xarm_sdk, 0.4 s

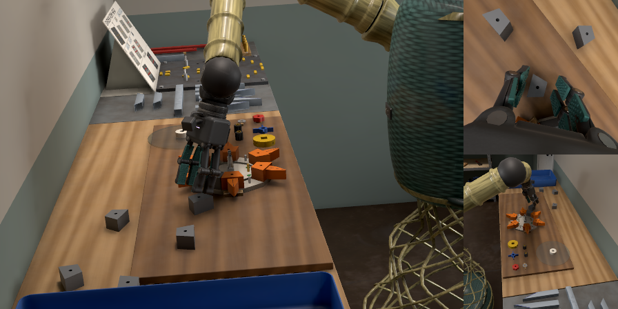R 669 253 85, 30 22 -93, 59 -80 0, 52. Camera 558 1701 704, 2 -93 -36, -100 0 -6
arm.set_servo_cartesian([669.1, 252.6, 84.8, 179.9, -21.9, 36.5])
arm.set_gripper_position(395)

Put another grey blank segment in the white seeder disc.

arm.set_servo_cartesian([669.3, 254.4, 64.4, 180.2, -22.6, 36.9])
